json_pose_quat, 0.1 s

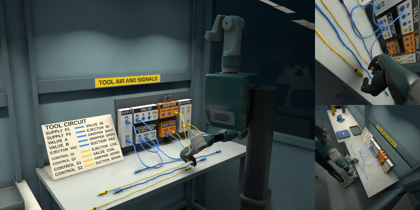R 309 -150 34, -4 -42 -91, 97 -22 6, 15, tips 17 26 107, 17 68 108, 6 44 74, -10 40 66, -21 39 59. Base. Camera -340 1050 661, 58 -79 -21, -81 -59 1
{"arm": {"position": [0.309, -0.150, 0.034], "rotation": [0.156, 0.766, 0.605, -0.150], "gripper": 0.015, "thumb": [0.017, 0.026, 0.107], "index": [0.017, 0.068, 0.108], "middle": [0.006, 0.044, 0.074], "ring": [-0.010, 0.040, 0.066], "little": [-0.021, 0.039, 0.059]}, "base": [0.000, 0.000, 0.000]}

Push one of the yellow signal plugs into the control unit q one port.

{"arm": {"rotation": [0.155, 0.766, 0.606, -0.150], "thumb": [0.017, 0.026, 0.106]}}
